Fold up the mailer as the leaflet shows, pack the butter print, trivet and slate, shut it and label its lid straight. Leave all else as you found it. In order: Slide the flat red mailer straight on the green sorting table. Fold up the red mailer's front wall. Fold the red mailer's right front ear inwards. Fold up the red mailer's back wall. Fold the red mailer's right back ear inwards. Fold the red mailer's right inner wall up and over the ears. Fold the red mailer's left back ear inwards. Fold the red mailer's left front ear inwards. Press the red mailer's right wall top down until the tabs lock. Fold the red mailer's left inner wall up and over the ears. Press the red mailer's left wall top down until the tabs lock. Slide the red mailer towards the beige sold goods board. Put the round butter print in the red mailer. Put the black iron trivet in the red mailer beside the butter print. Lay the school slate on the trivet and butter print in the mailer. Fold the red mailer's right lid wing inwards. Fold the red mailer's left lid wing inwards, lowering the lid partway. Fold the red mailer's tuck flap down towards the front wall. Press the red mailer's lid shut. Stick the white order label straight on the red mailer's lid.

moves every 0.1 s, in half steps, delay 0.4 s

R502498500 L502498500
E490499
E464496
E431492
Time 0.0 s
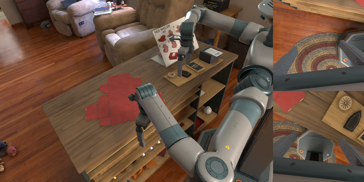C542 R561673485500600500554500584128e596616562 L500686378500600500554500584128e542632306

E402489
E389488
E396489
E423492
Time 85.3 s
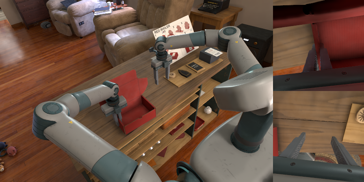C542 R528691487500600501583499556078e611613465 L459707416500600500583500555009e429606346

B515439516
B514444514
B512451512
B509461510
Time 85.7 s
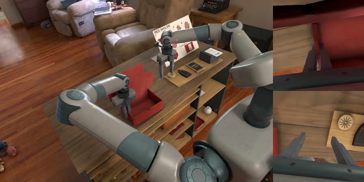C542 R538691504500600500580500559078e621613486 L472707431500600500581500559009e445606359

B507472507
B504485504
hold
hold
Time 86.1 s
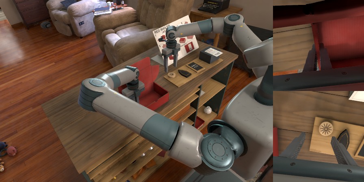C542 R546691519500600500578500562078e628613500 L483707443500600499579501562009e456606369

hold
hold
hold
hold
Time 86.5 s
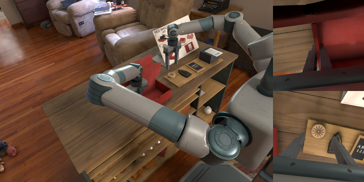C542 R548691524500600500577500563078e631612507 L486707447500600500578500563009e460606372

hold
hold
R502532497 L504510500
R504568498 L506522501
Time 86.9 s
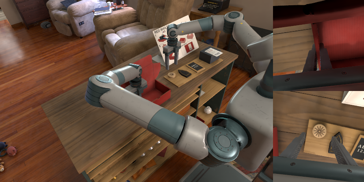C542 R548691524500600500577500563078e631613507 L486707447500600500578500563009e460606373

R505594499 L508522502
R507596500500502500500 L504512500500500500517
R505582499
R504566498 L502494497
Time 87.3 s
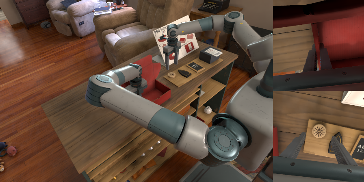C542 R547692524500600500577500563078e631613507 L486707447500600500578500563009e460606373

R502542497 L502454501
R501520498500500500460 L497410501503500499503e506458482
R501506498500500500460 L485380494507500492500e493452449
R501500498500500500460 L469376477515500483504e474464410
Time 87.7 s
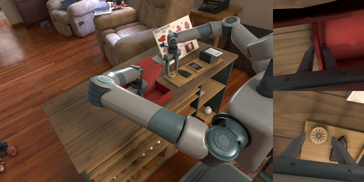C542 R548708524500600500578500563078e630623508 L487710447500600500578500563026e460607374

R501498498500500500490 L447394457522500471500
R499498497500500500490 L430412442530498462504
R499498497500500500490 L426432440526486453500
L435444450519474448500
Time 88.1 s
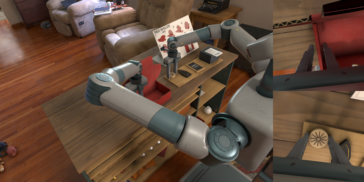C542 R548713524500600500578500563056e630624509 L486699448501600501578499563029e461602371

L452458467504460446500
L470466484492452447504
L480472495483446446500e492528493
L484476500481448449500
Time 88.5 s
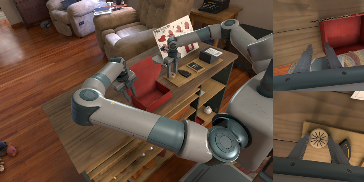C542 R548713524500600500578500563056e630624509 L475683439522596516572472563037e451606342

L490482501486462464500
L496490500
L501494498497492494500
hold
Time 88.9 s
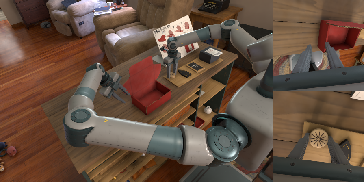C542 R548713524500600500578500563056e630624509 L470678436543588522547458578041e449611337

L503498499
hold
hold
hold
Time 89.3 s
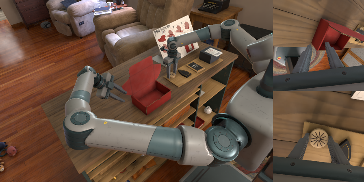C542 R548713524500600500578500563056e630624509 L468676436552582525526457586041e448613336

hold
L503498499
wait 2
R501454498e498474496 L497492501493482484500
R502410497 L492484502487466467503
R500374484 L485478502481452454500
R503372464 L480474502481446449500e490548489
R503402428 L479472504479444448500e489566479
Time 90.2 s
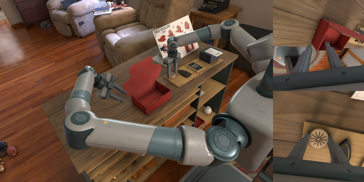C542 R548712524500600500578500563056e630624508 L468676437553581525524458587041e448613336

R503436397 L478472506479444448504e489582472
R487468376 L478472506480444447500e490582471
R469486372 L476474505480444447500e493580465
R441496379e429484483 L474474505480444447500e496576460
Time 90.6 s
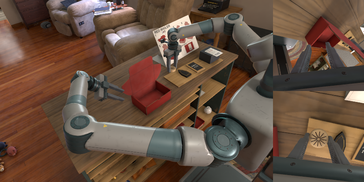C542 R548693519500600500578500563056e632613507 L465672437565569533488466593044e447619333

R421498390e407488477 L474474505481446449500e502566462
R405498397e387490471 L482480503486462464500e498546471
R400500402e381498465 L492488502493478480503
R396500404e383500459
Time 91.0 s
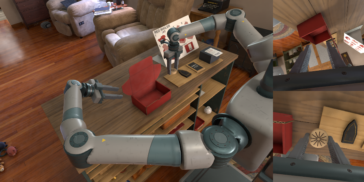C542 R545689502500600501578500563056e631609506 L462669438570555546456483588048e446629329

R398498405e383504454
R395498406e383504447 L504496500500500500500
R398498405e386504442
R398506405
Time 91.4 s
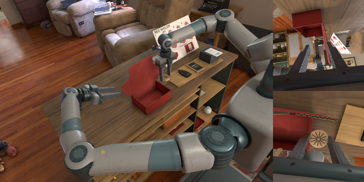C542 R528689484501600500578499563056e610607500 L458666439569545556437500578051e446637322

R402520410
R420554427
R442586449
R469602474
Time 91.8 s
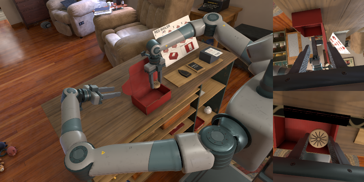C542 R511689469501600500578499563056e591607491 L458666439569545557437500577051e446637322

R486602489
R497588498
R501570498
R503544499
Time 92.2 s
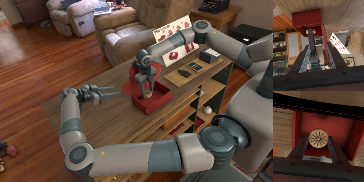C542 R499700459501600500578499563056e579615484 L458666439569545557437500577051e446637322

R503522499502500501514
Re496500495
hold
hold
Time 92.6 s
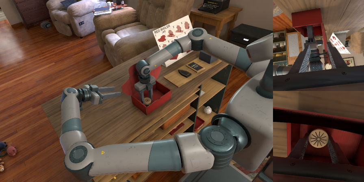C542 R499713458500600500578500563056e577623484 L458666439569545556437500578051e446637322

hold
hold
hold
hold
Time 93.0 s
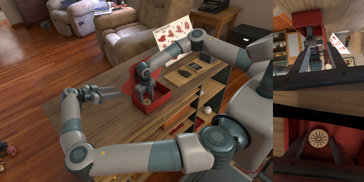C542 R499714458500600500578500563070e576622484 L458666439569545556437500578051e446638322

hold
L504496500
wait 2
R503452499
R503404502
R513368510
R529366522
R556396547
R581434571498500499503e583462549
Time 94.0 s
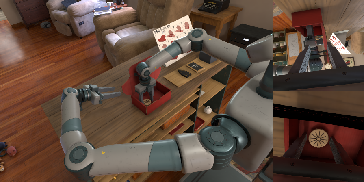C542 R499713458500600500578499563070e577622484 L459666439569545556437500578051e446637322

R601468588e602476560
R611488596
R614496598500498500500
R614500598
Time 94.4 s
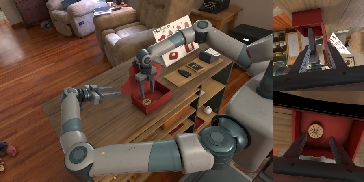C542 R503692463500600501578500563070e586609488 L459666439569545557437500578051e446637323

R614502598
R613502599e614510542
R615502600500500500503e614508535
R615502600
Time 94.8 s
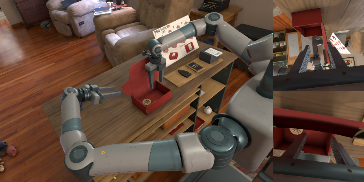C542 R520690478500600500578500563073e605607498 L459666439569545556437500578051e446637322

R614502598
R614502598
R613502599e601516513
R613502599e597514509
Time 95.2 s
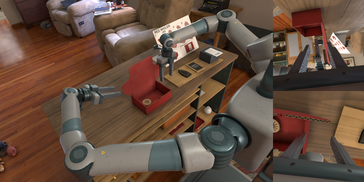C542 R538690494499600500577501564076e625608505 L459666439569545556437500578051e446637322

R613502599501500498503
R608502592
R580502568
hold
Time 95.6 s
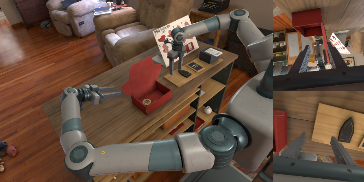C542 R554691509499600500577501564076e639610507 L459666439569545556437500578051e446637322

hold
hold
R503498499
hold
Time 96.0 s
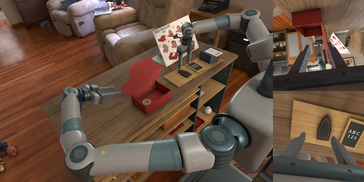C542 R572691525499600500577501563079e656613508 L459666439569545556437500578051e446637322

hold
hold
hold
R502534501500502500500
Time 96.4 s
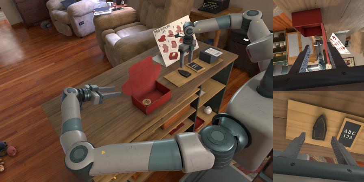C542 R573691525500600500577500564079e656613508 L459666439569545556437500578051e446637322

R503568502
R503592502500504500500e486540508
R502592504500504500500
R501580503
R502568501
R503544499
